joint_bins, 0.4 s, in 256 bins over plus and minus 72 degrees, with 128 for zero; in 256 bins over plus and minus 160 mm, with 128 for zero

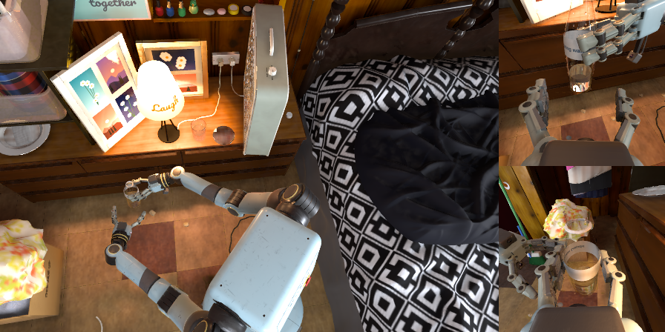R joints 44 -5 49 80 -47 -87, 726 -12 573, 61 77 -19, 76 -64 -12, 58. L joints 40 -1 56 65 -57 -88, 685 51 528, 48 -77 -41, -86 -49 -9, 104. Torso joints 184. Camera 124 183 1942, 16 -41 -90, -83 -55 10

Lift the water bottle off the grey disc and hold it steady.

128 128 135 125 127 132 140 129 128 132 127 126 129 255 99
